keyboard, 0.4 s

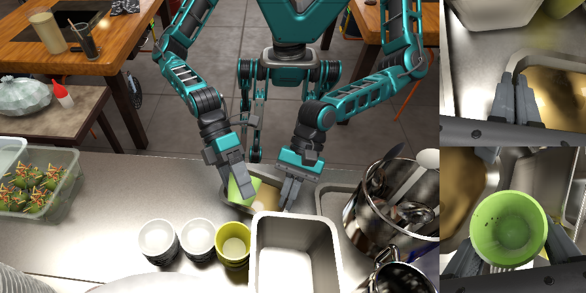R 18 501 297, 34 59 -73, 33 -80 -50, 69. L 123 561 300, -30 77 -56, -89 -1 46, 6. Camera 591, -4 76 65, 100 5 0

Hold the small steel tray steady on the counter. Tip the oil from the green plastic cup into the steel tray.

R> a13 f3 w2 i12 e9 l5 x3 L> x2
